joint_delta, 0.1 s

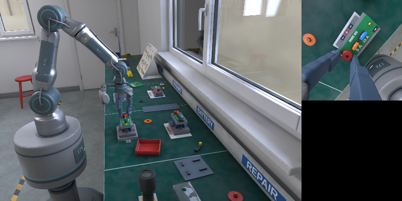R joints -9 11 128 -3 45 -112, 405 50 94, -6 -4 -100, -83 -55 8, 31. Torso joints 64. Base. Camera 647 -1026 629, -7 92 -39, 100 5 -5

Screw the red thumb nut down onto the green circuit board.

R499493511469482239489 B500500500
